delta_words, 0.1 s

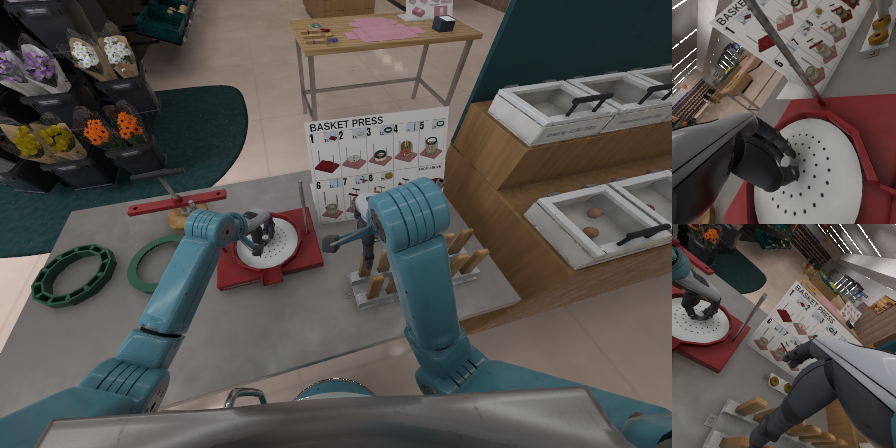R 57 403 274, 0 100 0, -5 0 100, 96, tips 15 -12 123, 24 105 124, 6 106 125. L -196 574 385, 2 100 4, -25 4 -97, 9, tips 16 -34 124, 24 -58 125, 6 -57 125. Base. Head -3 53. Camera 625, 0 80 60, 100 0 0

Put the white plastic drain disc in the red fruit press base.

R right 0t500500500i499500500m499500500 L up 1 near 1 tipaway 0 close 9t500498500i500501499m500500500
